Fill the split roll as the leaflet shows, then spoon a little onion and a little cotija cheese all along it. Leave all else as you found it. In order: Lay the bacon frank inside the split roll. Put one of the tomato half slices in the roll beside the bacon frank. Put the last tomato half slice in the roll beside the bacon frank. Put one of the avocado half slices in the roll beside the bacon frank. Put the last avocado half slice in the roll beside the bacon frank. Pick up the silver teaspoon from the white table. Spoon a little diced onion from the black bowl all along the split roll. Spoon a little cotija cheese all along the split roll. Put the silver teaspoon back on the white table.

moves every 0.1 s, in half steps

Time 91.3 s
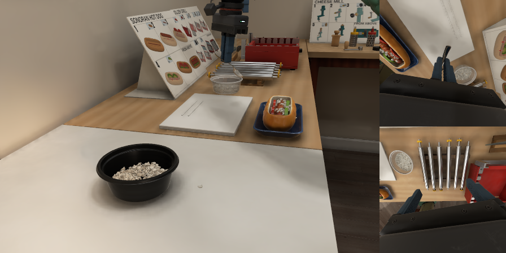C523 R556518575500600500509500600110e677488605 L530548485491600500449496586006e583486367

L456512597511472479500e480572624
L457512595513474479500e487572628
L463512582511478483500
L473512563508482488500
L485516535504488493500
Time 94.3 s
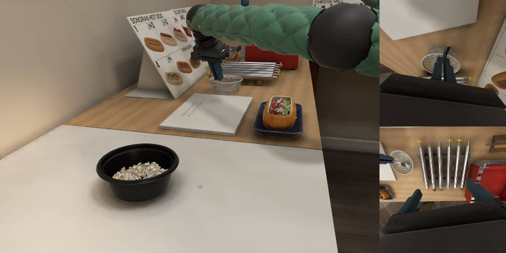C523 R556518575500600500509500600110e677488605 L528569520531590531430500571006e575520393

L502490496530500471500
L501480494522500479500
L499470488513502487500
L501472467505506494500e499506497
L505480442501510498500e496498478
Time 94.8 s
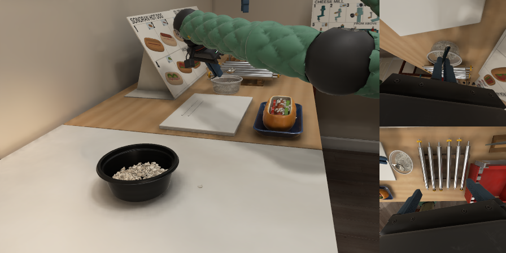C523 R556518575500600500509500600110e677488605 L527565517544579542431500572006e572529386

L508484421499516502500e493504461
L511490411499520502500e493506456
L513492408499522502500e495506453
L514492409499522502500e495510453
L515490407499522502500e495508453
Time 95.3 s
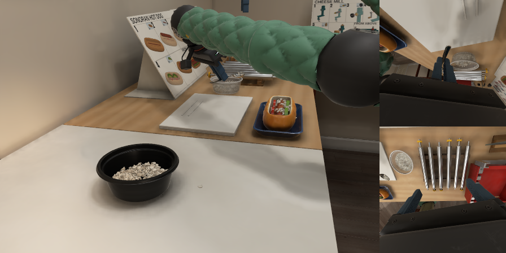C523 R556518575500600500509500600110e677488605 L530562491550580533447499584006e570528367

L515490407497522501500e498506454
L514492411497522501500e501504458
L514490409499524502500e502504456
L516490410499522502500e503504454
L515490407497522501500e505502453
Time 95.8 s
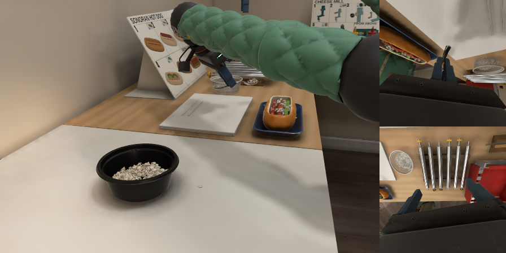C523 R556518575500600500509500600110e677488605 L533561467554582521465499593006e571527349

L515490407497522501500e507498454
L517492408499522502500
L518490411499522502500
L516490414499522502500
L514492427497518505500
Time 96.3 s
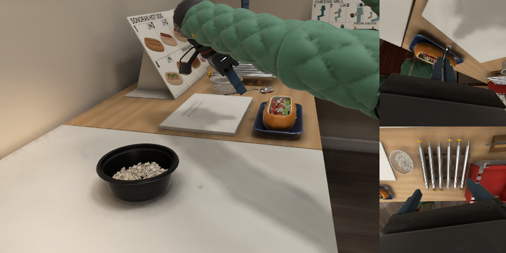C523 R556518575500600500509500600110e677488605 L537559443555583510484499599006e574527332

L513496448496512507500e508490475
L509500473496506512500e506486487
L505504489496502516500
L504504497498502513500
L503498499
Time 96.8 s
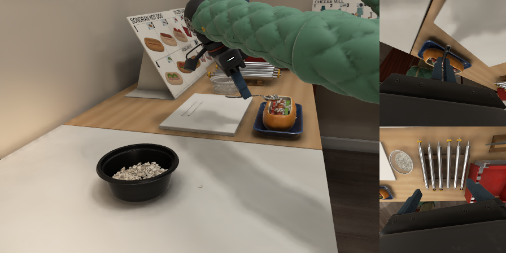C523 R556518575500600500509500600110e677489605 L538560438547588505488500599006e576523325

hold
hold
hold
hold
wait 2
L505490498498500513500
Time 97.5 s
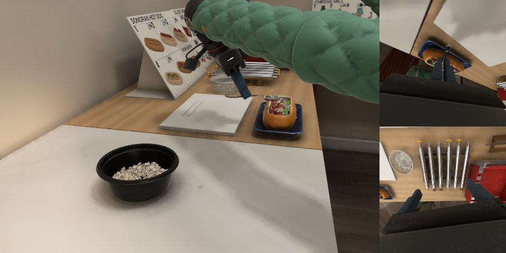C523 R556518575500600500509500600110e677488605 L538560438547588505488500599006e576523325

L507482499497500528500
L511474501495500540500
L513474502495500545500
L514474503495500547500
L515476501494500548500e518446491
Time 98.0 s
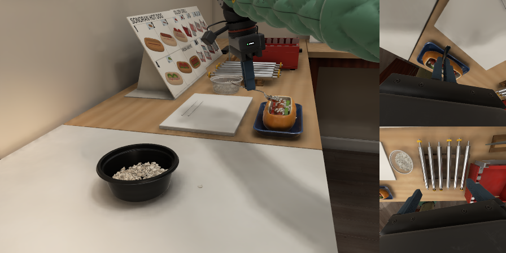C523 R556518575500600500509500600110e677489605 L541555439513599501488500599006e580511320

L515478496495500545500e519450489
L516478490496500538500
L519480485496500534500
L517482484497500532500
L517484484496500534500
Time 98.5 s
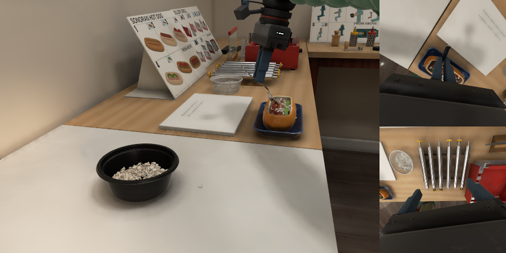C523 R556518575500600500509500600110e677488605 L544550436476597498488500599006e587499314

L518484482495500533500
L520484483496500534500e517470493
L521486486496500534500e516470495
L527488491495500538500e512470504
L531490496495500542500e509468513
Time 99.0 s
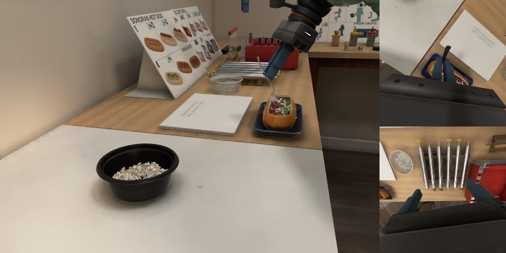C523 R556518575500600500509500600110e677488605 L550547433445584494488500599006e592490311

L530492499495500538500
L522494500497500528500
L513496500499500515500
L504496497499500502500
L496492496502500487500
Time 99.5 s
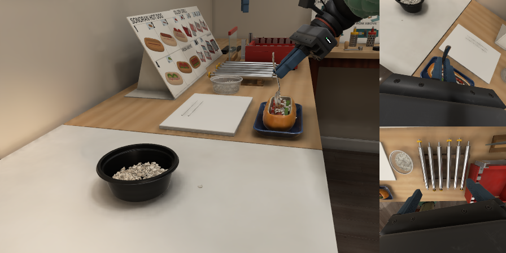C523 R556518575500600500509500600110e677488605 L554546433429570492489500599006e594485313

L488486496504498475500
L479482503507496459500
L470482514509492451500e477528520
L464490545511476456500e463520564
L465500579512460468500e452516605
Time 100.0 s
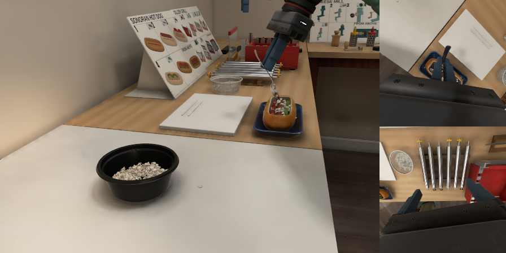C523 R556518575500600500509500600110e677488605 L548543435455589493483499598006e590489317

L468506596510452476500e451518623
L469506594510452480500e459522618
L472508591513452482500e466524613
L475508590513450482500
L477508589514452485500
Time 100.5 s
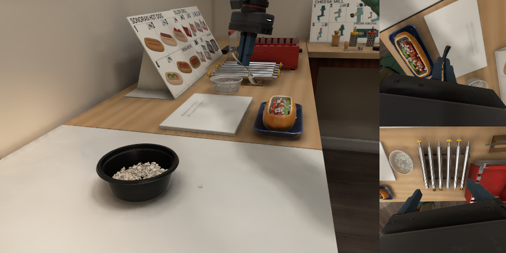C523 R556518575500600500509500600110e677488605 L538546464485598489436499577006e580494347

L479510590518452487500
L480512593520450488500e481536591
L483512592521450490500e486532585
L488510595522450491500e488536581
L490512591522452491500e491540576
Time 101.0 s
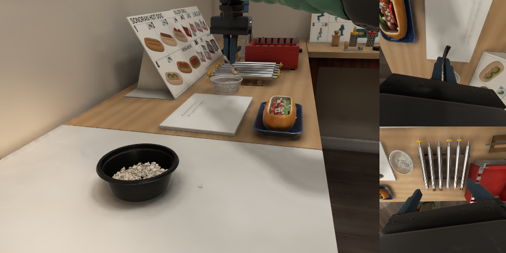C523 R556518575500600500509500600110e677488605 L533550490500600503408498539006e576501369

L492510579519460494500e495532569
L494510562514468494500
L499514533510482498500
L501516507
L504508497
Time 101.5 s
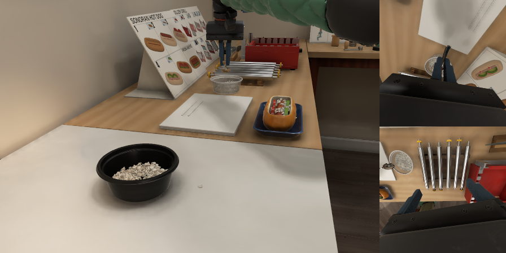C523 R556518575500600500509500600110e677488605 L531554504502599514401500516006e575506377

L504500497500500500500
L503498499
hold
hold
hold
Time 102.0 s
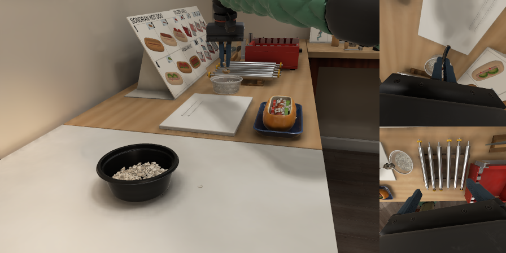C523 R556518575500600500509500600110e677488605 L531555504502599514401500516006e575507378

L503502504487500503500
L504508511473500504500
L506512519464500504500
L505516521463500506500
L505522516472500506500
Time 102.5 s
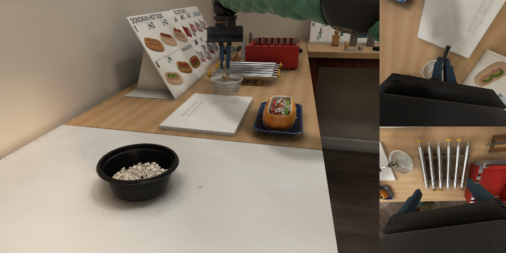C523 R556518576500600500509500600110e677488605 L532559508499599490401501516006e579504395

L504524509487500504500
L504528506499500502500e503520535
L504528509507500499500
L504520513517500497500
L505516516524500496500
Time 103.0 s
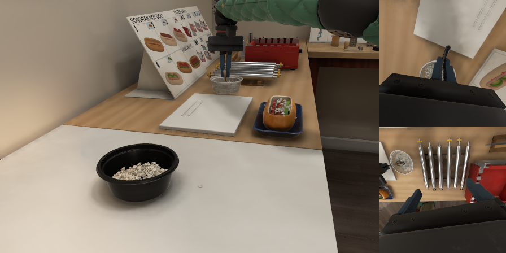C523 R556518575500600500509500600110e677488605 L532566512498600490401500516006e579507398

L505512516527500496500
L504510518524500496500
L506508519520500496500
L506504519519500498500
L504502513524500496500
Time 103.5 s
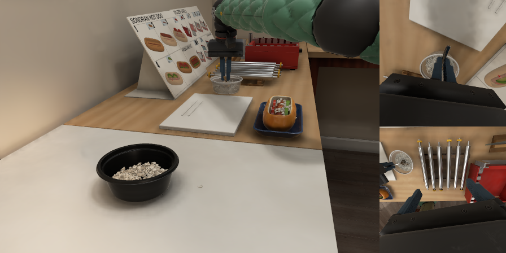C523 R556518575500600500509500600110e677488605 L533569517502599511401500516006e576514391

L504500506532500494500
L502494496538500495500e480552441
L501492494543500495500
L500490496544500493500
L502490496542500492500
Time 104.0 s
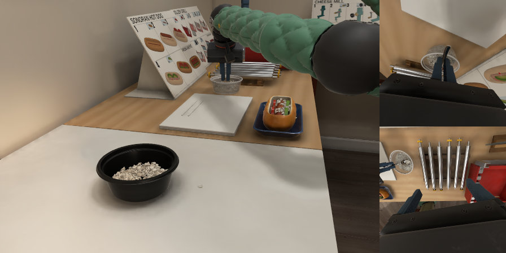C523 R556518575500600500509500600110e677488605 L533569517507589545401500516006e570527373

L503484495534500495500
L501478489524502496500e496538473
L504474475513510497500e497524483
L505474455503520499500
L505480436499534502500
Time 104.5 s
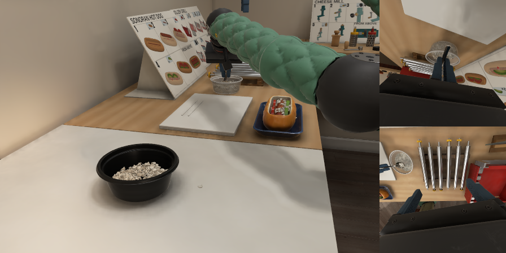C523 R556518575500600500509500600110e677488605 L533564512514579560403500523006e569536361

L506488420497544501500
L509490415498548499500
L511490416498548499500e499522488
L514490420497550501500e501508489
L513488421496550503500
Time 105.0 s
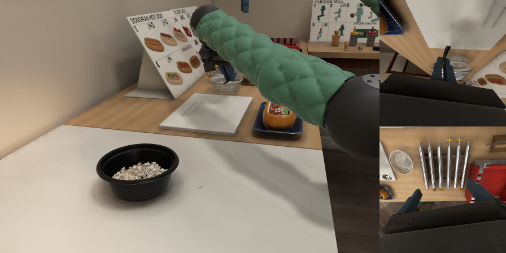C523 R556518575500600500509500600110e677488605 L535562490537580547422499562006e569541352

L516488423496550503500
L519494422497550501500
L519490427497548501500
L521490428496550503500
L524490429496550503500e502484496
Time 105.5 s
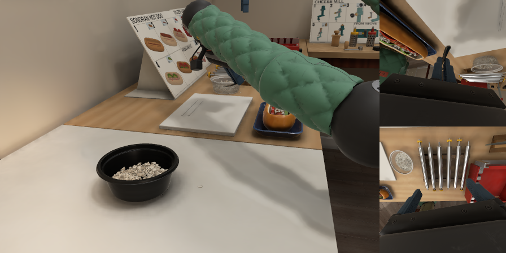C523 R556518575500600500509500600110e677488605 L539560470552582525458499591006e570542347

L525490432496548503500e504456493
L522492444498538504500e504442491
L518494460496528507500e505446494
L512498477496516513500e504464496
L507504490498506517500e502480501
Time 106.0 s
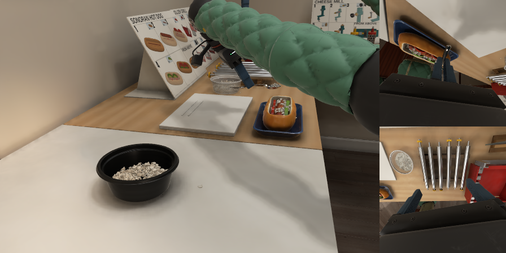C523 R556518575500600500509500600110e677488605 L544559457551586506488500599006e571529341

L504502497499500511500e501496503
hold
hold
hold
hold
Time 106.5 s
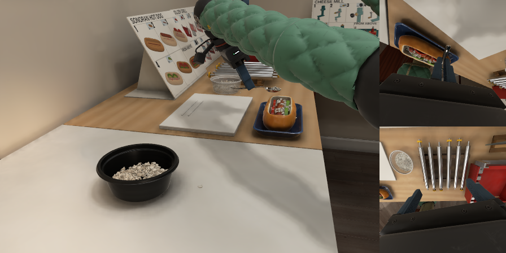C523 R556518575500600500509500600110e677488605 L544560457547588506488500599006e572528340

hold
L503498499
hold
hold
L503496499
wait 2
L504490500497500514500
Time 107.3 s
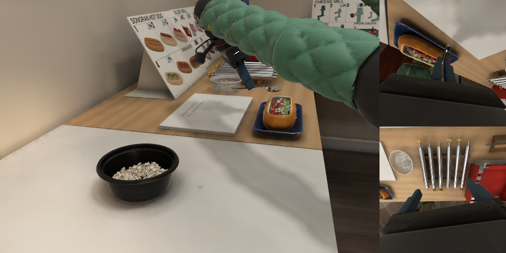C523 R556518575500600500509500600110e677488605 L544560457547588506488500599006e572528340

L506482501496500530500
L511474501495500540500
L513472500495500545500
L515474501494502548500e515436496
L515476501494500548500
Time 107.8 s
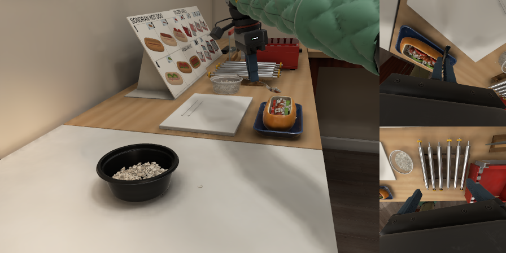C523 R556518575500600500509500600110e677488605 L546555458513599501488500599006e575513336

L515476496495500545500
L517478488496500538500
L517480484496500534500
L517482484495500533500
L517484484495500533500
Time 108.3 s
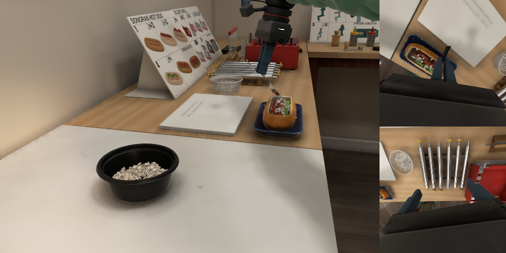C523 R556518575500600500509500600110e677488605 L550550456475597497488500599006e580500332

L519484485497500532500
L520486483497500532500e516466495
L520486483495500536500
L526486488494500539500
L533488496495500542500
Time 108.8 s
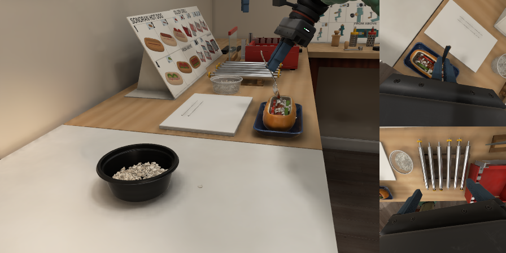C523 R556518575500600500509500600110e677488605 L555547452445583494488500599006e586489330

L530492499495500536500
L522494500497500528500
L513496500497500514500
L505496498499500502500
L496492496502500487500e496508496
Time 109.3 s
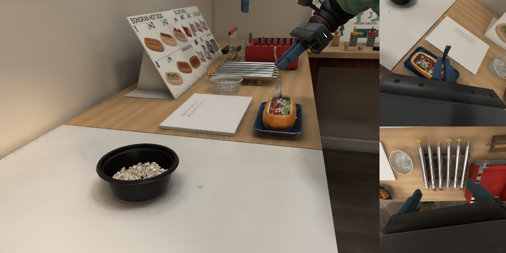C523 R556518575500600500509500600110e677488605 L560546452429570492488500599006e588483334

L487486496504500475500
L477482502506496461500
L467484512509492451500
L454492542512480454500
L446502571513466462500e463538591
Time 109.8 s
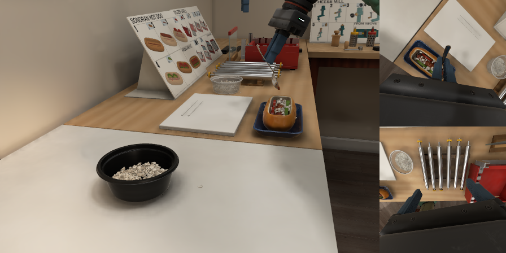C523 R556518575500600500509500600110e677488605 L552543456459591493480499598006e583491334

L445508587510458471500e466532613
L446508589510456476500e469538614
L450510587513456478500e474542610
L452510581515458479500e480544602
L452510581517458479500e484548599
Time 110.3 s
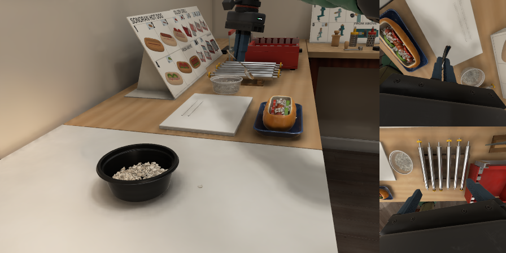C523 R556518575500600500509500600110e677488605 L537547481488599492443499582006e577499362

L456514583518456482500e486552598
L460514585521456484500e490552591
L461514581521458486500e494550587
L468512569518462487500e498544580
L478514554514470489500
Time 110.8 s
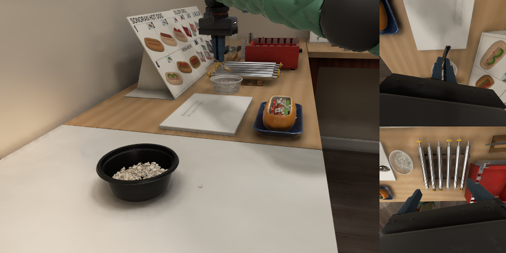C523 R556518575500600500509500600110e677488605 L525551503505600508416500554006e575510383

L488514528509484496500
L498516508
L503510499
hold
hold
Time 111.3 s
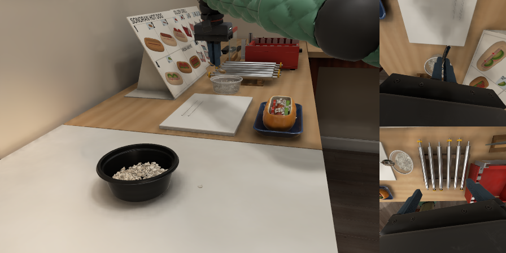C523 R556518575500600500509500600110e677488605 L524555507507599512412500548006e575514386

L505500503487500507500
L507504508475500514500
L512506515468500520500
L512508515465500521500
L512512513469500518500
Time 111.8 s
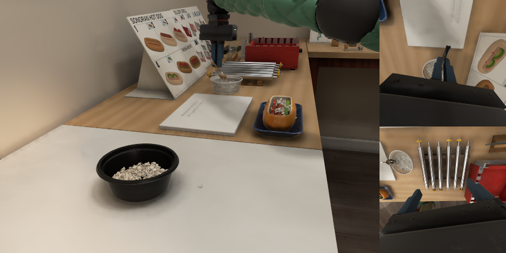C523 R556518576500600500509500600110e677488605 L525557510495599490412500548006e579508399

L509518509478500513500e521496573
L507526508
L507530508501500498500
L506528505515500492500
L508522506524500488500
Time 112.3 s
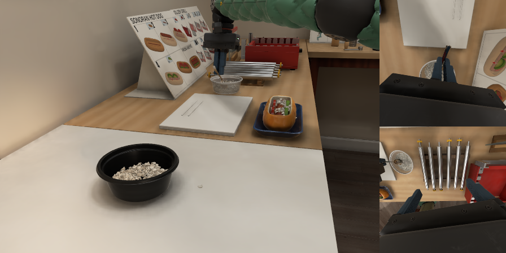C523 R556518575500600500509500600110e677487605 L527565513492598484412500547006e580509404

L509516509527500487500
L512512515524500488500
L512510517521500488500
L513510518521500490500
L512506515519500489500
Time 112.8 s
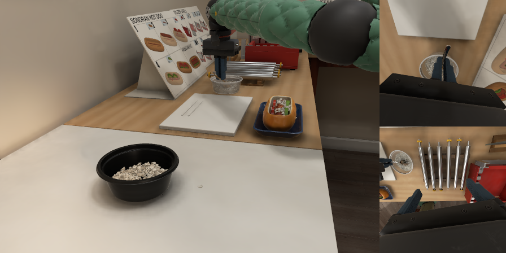C523 R556518575500600500509500600110e677488605 L529569518503600506412500548006e576519396

L510502512521500490500e492534498
L506498505527500487500
L504494500534500481500
L502494496539500479500
L500492496539500479500
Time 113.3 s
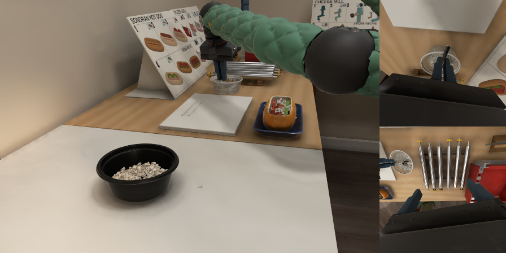C523 R556518575500600500509500600110e677488605 L530569519517593532412500547006e571531385

L500492496539500479500
L502490496534500481500
L501478489522502487500e498538486
L501466476509506496500e500504491
L504470453503514499500
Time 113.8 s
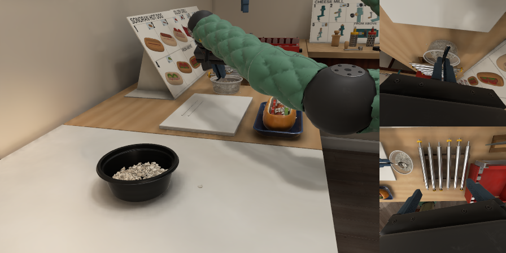C523 R556518575500600500509500600110e677488605 L530565517530579553413500549006e569542375

L508482430500524500500
L508490417497530501500
L511490411497534501500
Re488498496 L513490412497534501500e499504470
L514490411497534501500e499502470
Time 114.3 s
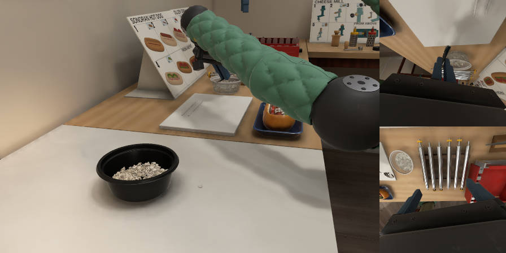C523 R556518575500600500509500600110e677488605 L532563495542580543429499570006e569544363

Re488494496 L515488411497536501500e500502473
L516490414497534501500e500504478
L515492416496534503500e502504474
L516490414498534504500e502500474
L518488415499534502500e502500470
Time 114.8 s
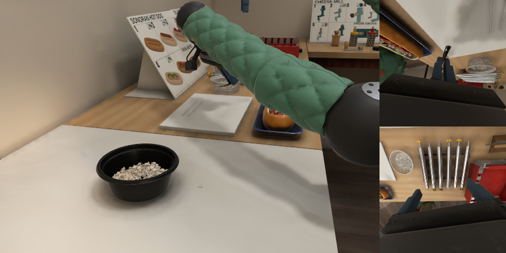C523 R556518575500600500509500600110e677487605 L535561472551582527454499589006e569544350

L521490414497536501500e505484469
L519488418497536501500e508450462
L521490419498534504500e509438460
L518488433497526505500e511438465
L515498452496518507500e510450480
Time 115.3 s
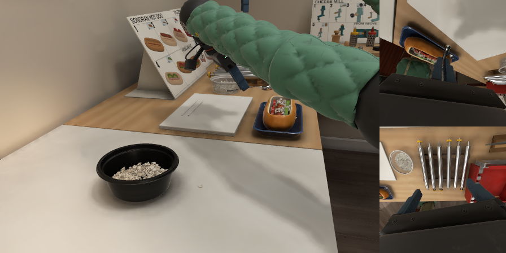C523 R556518575500600500509500600110e678487605 L540559451554583510483500599006e572532337

L509500473498512513500e508462488
L504502491498504517500
L504502497
L504500497500500504500
hold
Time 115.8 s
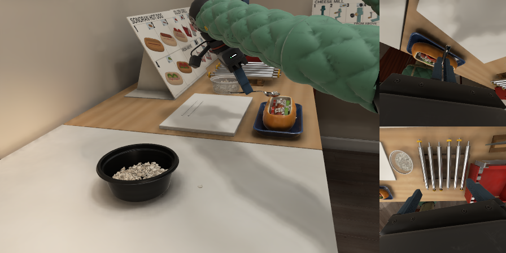C523 R556518575500600500509500600110e677488605 L541560448547588506488500599006e574526333

hold
hold
hold
hold
hold
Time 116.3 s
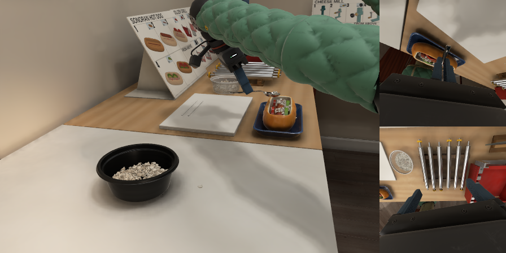C523 R556518575500600500509500600110e677488605 L541560448547588506488500599006e574526333

hold
hold
L503490499498500513500
L506482501495500527500
L511474501495500540500
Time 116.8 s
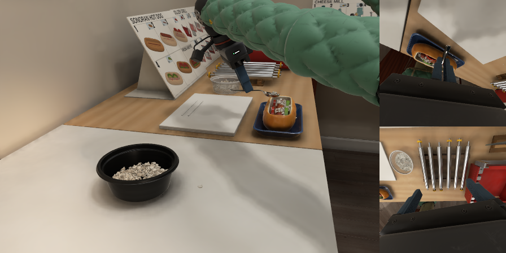C523 R556518575500600500509500600110e677488605 L541559448538592504488500599006e575522332

L513474502495500547500
L513472500495498547500e516444490
L513474500495500547500e517442493
L515478496496500543500e517450493
L518480491496500538500
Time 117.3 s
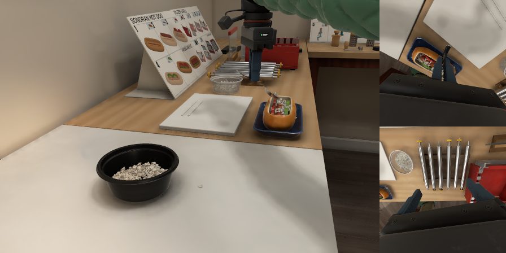C523 R556518575500600500509500600110e677488605 L545553449496600500488500599006e580506326

L517480484495500536500
L516480481495500533500
L518484482495500531500
L519486485496500534500
L519486485496500534500
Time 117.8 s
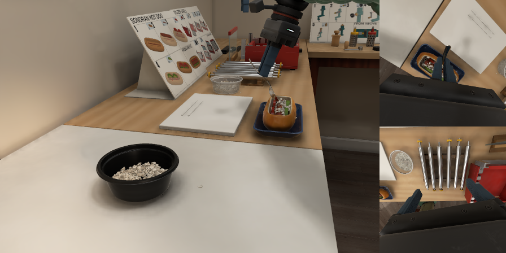C523 R556518575500600500509500600110e677488605 L549549445463593496488500599006e585496321

L519486485496500534500
L526486488494500539500e514462507
L533490496495500542500e512458520
L531490500495500536500
L522494500495500527500
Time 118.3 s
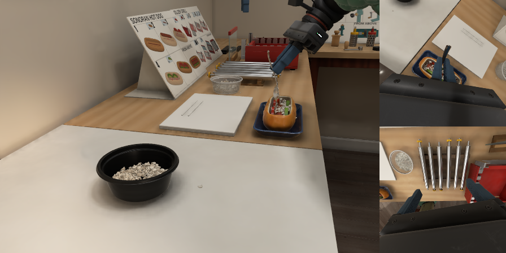C523 R556518575500600500509500600110e677488605 L555546443433574492488500599006e590485322

L512496499497500514500
L504496497501500503500
L496490496503500486500
L485486495504498470500
L466484492507496454500
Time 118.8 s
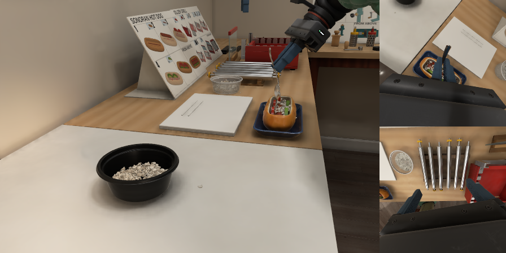C523 R556518575500600500509500600110e677487605 L555545442437577492488500599006e590486321

L445486488511492447500e481548488
L417496478515482452500e478552495
L399510469515472461500e473556504
L390518465515466465500e471558512
L390518465513466469500e470560519
